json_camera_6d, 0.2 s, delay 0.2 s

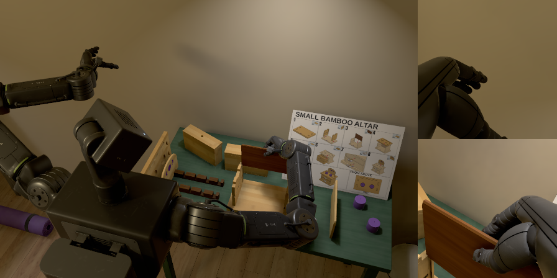R 214 50 1506, -42 51 75, 9 -80 59, 2, tips 13 32 104, 18 47 105, 3 44 105, -10 41 102, -23 42 91. L -338 -265 1319, 54 -24 81, 72 63 -29, 81, tips 13 10 103, 18 -89 104, 3 -89 105, -11 -90 102, -24 -88 86. Base. Camera 1342, -6 -71 -70
{"right": {"position": [0.214, 0.050, 1.506], "rotation": [-0.902, -0.320, -0.291, 0.093, -0.801, 0.592], "gripper": 0.002, "thumb": [0.013, 0.032, 0.104], "index": [0.018, 0.047, 0.105], "middle": [0.003, 0.044, 0.105], "ring": [-0.010, 0.041, 0.102], "little": [-0.023, 0.042, 0.091]}, "left": {"position": [-0.338, -0.265, 1.319], "rotation": [0.435, -0.741, -0.511, 0.722, 0.626, -0.293], "gripper": 0.081, "thumb": [0.013, 0.010, 0.103], "index": [0.018, -0.089, 0.104], "middle": [0.003, -0.089, 0.105], "ring": [-0.011, -0.090, 0.102], "little": [-0.024, -0.088, 0.086]}, "base": [0.000, 0.000, 0.000]}

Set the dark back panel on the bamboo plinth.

{"right": {"position": [0.216, 0.067, 1.522], "rotation": [-0.902, -0.320, -0.291, 0.093, -0.801, 0.592], "gripper": 0.000, "thumb": [0.011, 0.043, 0.100], "index": [0.017, 0.040, 0.103], "middle": [0.003, 0.042, 0.104], "ring": [-0.010, 0.038, 0.101], "little": [-0.023, 0.043, 0.091]}, "left": {"position": [-0.338, -0.265, 1.319], "rotation": [0.435, -0.741, -0.512, 0.722, 0.627, -0.293], "gripper": 0.081, "thumb": [0.013, 0.010, 0.103], "index": [0.018, -0.089, 0.104], "middle": [0.003, -0.089, 0.105], "ring": [-0.011, -0.090, 0.102], "little": [-0.024, -0.088, 0.086]}, "base": [0.000, 0.000, 0.000]}
